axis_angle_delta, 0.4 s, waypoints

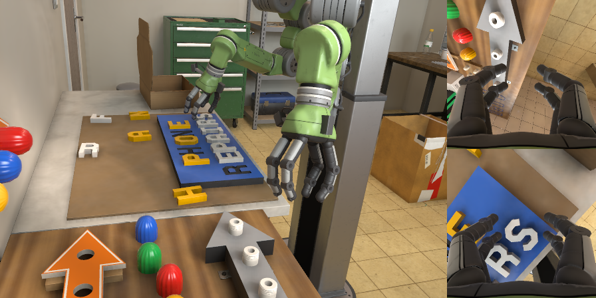R 323 -186 874, 25 -28 -93, -75 -66 0, 76, tips 18 -46 147, 18 46 147, -18 48 147, -18 -46 146. L 305 560 962, 18 31 -93, -95 -20 -25, 50, tips 18 33 147, 18 -33 147, -18 -33 147, -18 33 146. Base. Camera 610 1105 1292, -26 -88 -39, -96 26 6

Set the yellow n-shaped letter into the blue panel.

right position: 2.8 2.2 2.9; rotation: 0.91 0.31 -0.27 8.7; gripper: 7.6; thumb: 0.0 0.0 0.0; index: 0.0 0.0 0.0; middle: 0.0 -0.1 0.0; ring: 0.0 0.0 0.0
left position: 0.0 0.0 0.0; gripper: 5.1; thumb: 0.0 0.0 0.0; index: 0.0 -0.1 0.0; middle: 0.0 0.0 0.0; ring: 0.0 0.0 0.1
base: 0.0 0.0 0.0
